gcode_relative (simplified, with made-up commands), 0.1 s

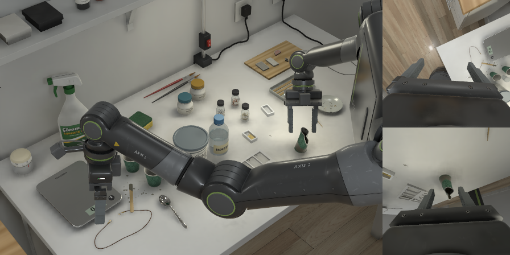R 199 -487 64, -5 55 -84, -100 -10 0, 60. L 689 96 338, 11 14 -98, 28 -96 -10, 110. Camera 373 1011 1386, 9 -74 -66, -100 -10 -2

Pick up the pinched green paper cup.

T1 G91 G1 X-0.7 Y7.1 Z-10.3 A0.0 B0.0 C-0.2 S57.0
